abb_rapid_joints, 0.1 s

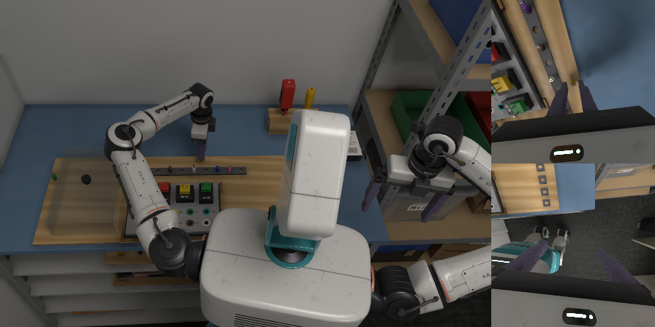R joints 153 57 -98 119 -36 112 -110, 240 -240 1213, 0 0 -100, 0 -100 0, 128. L joints 102 41 -111 74 102 -80 -54, 557 299 917, 0 0 -100, 99 10 0, 27. Torso joints 358. Base. Camera -352 70 2030, 62 5 -78, 16 -98 7
T_ROB_R: MoveAbsJ [153.2,57.5,-97.5,118.6,-36.1,111.9,-110.0], vmax, fine, tool0;
T_ROB_R: g_MoveTo 128.0;
T_ROB_L: MoveAbsJ [101.8,41.2,-111.2,74.4,102.2,-79.6,-53.8], vmax, fine, tool0;
T_ROB_L: g_MoveTo 27.4;
Set_torso [357.5];
Set_base [0.0,0.0,0.0];

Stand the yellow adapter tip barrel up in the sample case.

T_ROB_L: MoveAbsJ [100.0,41.0,-111.2,74.0,101.4,-78.2,-53.9], vmax, fine, tool0;
Set_base [-0.1,0.0,0.0];
